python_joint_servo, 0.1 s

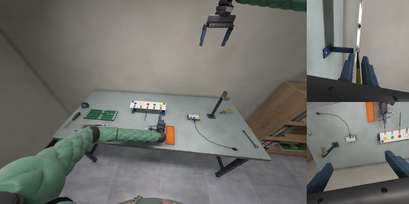R joints 124 47 -107 92 -67 97 -136, 800 -298 742, 0 0 -100, 0 100 0, 110. L joints 49 22 -98 90 -45 -82 12, 784 -33 119, 100 3 1, 0 -15 99, 16. Torso joints 914. Camera 150 0 880, 74 3 -67, 4 -100 0
right.servo_j([2.167, 0.814, -1.867, 1.614, -1.172, 1.699, -2.375])
right.gripper.move(0.110)
left.servo_j([0.848, 0.381, -1.712, 1.578, -0.787, -1.425, 0.210])
left.gripper.move(0.016)
torso.move(0.914)

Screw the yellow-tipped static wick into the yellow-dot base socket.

left.servo_j([0.766, 0.393, -1.592, 1.595, -0.815, -1.350, 0.655])
